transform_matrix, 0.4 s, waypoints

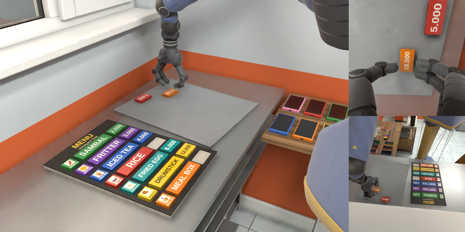R 105 -1129 50, 1 0 -100, 58 -81 0, 38, tips 0 -31 159, 15 29 160, -15 29 160. Base. Camera 494 177 661, -26 -83 -49, -95 30 0
matrix: 0.812 0.584 0.008 0.105 0.584 -0.812 0.003 -1.129 0.008 0.002 -1.000 0.050; gripper: 0.038; thumb: 0.000 -0.031 0.159; index: 0.015 0.029 0.160; middle: -0.015 0.029 0.160
base: 0.000 0.000 0.000

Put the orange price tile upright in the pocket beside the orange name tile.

matrix: 0.812 0.583 0.008 0.108 0.583 -0.812 0.002 -1.128 0.008 0.003 -1.000 0.019
